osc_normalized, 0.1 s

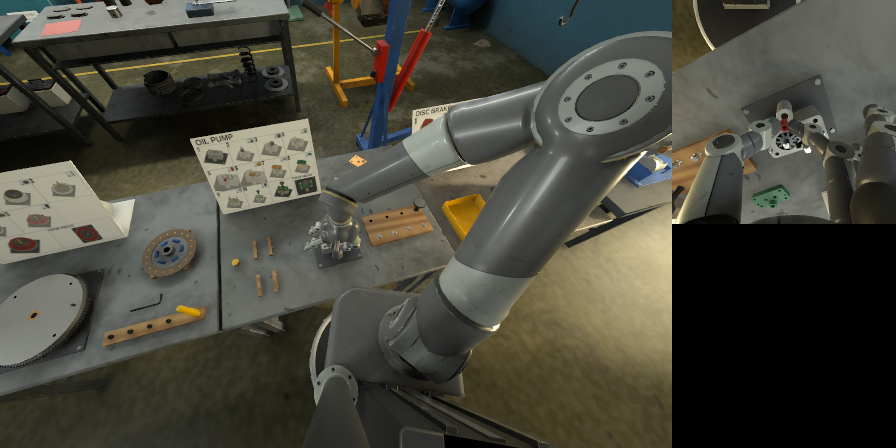R 321 199 95, 0 0 -100, 5 100 0, 8, tips 0 -16 176, 30 108 170, 0 15 178, -30 108 170. Base. Head 8 60. Camera 6 166 791, 50 7 -87, 14 -99 0

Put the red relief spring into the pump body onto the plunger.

[-0.001, -0.001, -0.013, 0.000, 0.000, 0.000, 1.00, 0.000, 0.000, 0.000, 0.000, 0.000, 0.000, 0.000, 0.000, 0.000, 0.000, 0.000, 0.000, 0.000, 0.000, 0.000, 0.000, 0.000]
